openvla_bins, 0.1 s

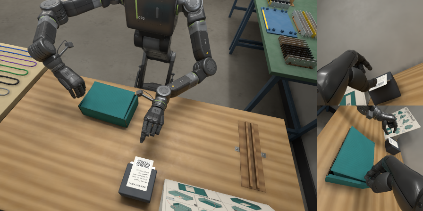R -360 -64 792, -5 57 82, 85 46 -27, 0, tips 14 43 122, 22 51 126, 4 50 125, -12 50 122, -28 53 109. L -62 130 666, -33 94 -2, 2 3 100, 14, tips 15 -26 124, 15 -67 125, 6 -44 75, -10 -40 66, -21 -39 60. Base. Camera 762, 5 -57 -82

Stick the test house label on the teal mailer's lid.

128 128 128 128 128 128 0 128 128 128 128 128 128 128 128 128 128 128 128 128 128 128 130 139 123 124 130 122 37 128 128 128 128 128 128 128 128 128 128 128 128 128 128 128 128 128 128
